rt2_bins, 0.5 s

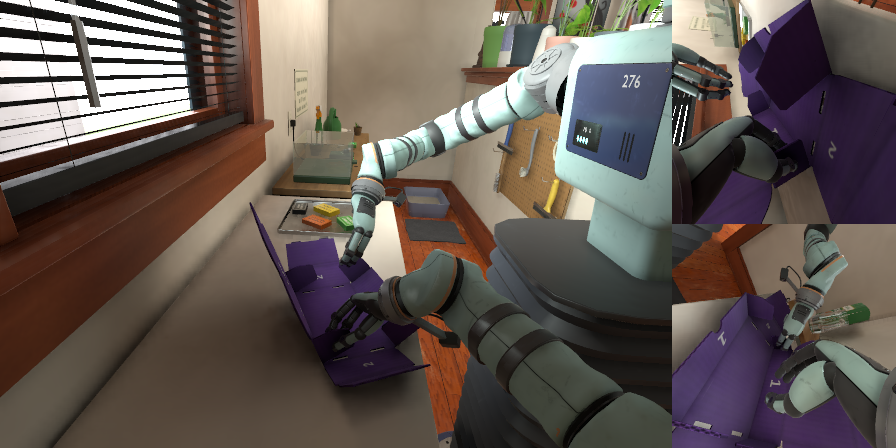R 448 -59 100, 40 10 -91, -8 99 7, 23, tips 13 23 104, 18 55 105, 3 60 105. L 455 102 38, 62 28 -73, -38 92 4, 0, tips 13 -35 104, 18 -44 105, 3 -44 105. Base. Camera 433 537 424, 6 -92 -40, -100 -8 2

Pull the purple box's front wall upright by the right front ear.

0 112 89 124 126 77 170 172 128 124 129 128 131 128 128 128 128 128 128 128 128 128 128 255 128 128 128 128 128 128 128 128 128 128 128 128
